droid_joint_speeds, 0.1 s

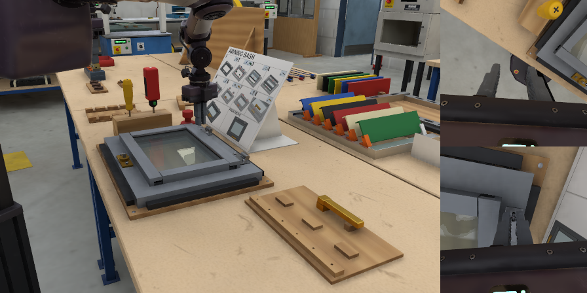R joints 83 4 -110 54 -69 6 -113, 567 -39 69, 0 0 -100, 97 -25 0, 8. L joints 130 59 -123 127 -80 16 -26, 384 248 267, 0 0 -100, -1 -100 0, 40. Torso joints 844. Base. Camera -361 -764 452, 76 53 -37, 57 -82 0

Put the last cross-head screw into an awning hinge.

[-0.04, -0.04, -0.02, -0.06, 0.03, 0.00, -0.02, 1.00, 0.00, 0.00, 0.00, 0.00, 0.00, 0.00, 0.00, 0.64, 0.000, 0.000, 0.000, 0.00]
